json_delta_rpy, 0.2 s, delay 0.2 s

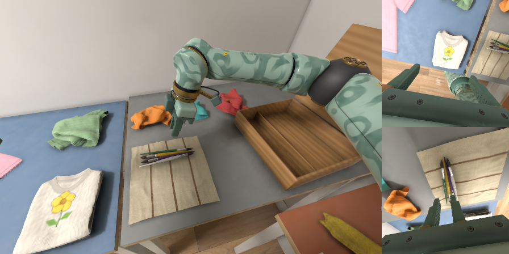R 520 -51 119, 1 29 -96, -100 2 -1, 22. L 415 305 275, 0 0 -100, 0 -100 0, 110. Base. Head -14 46. Camera 196 -20 457, 68 -17 -72, -25 -97 0

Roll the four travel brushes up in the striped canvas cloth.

{"right": {"position": {"x": 8.0, "y": -18.3, "z": -14.2}, "rotation": {"roll": -3.7, "pitch": 0.3, "yaw": 0.0}}}
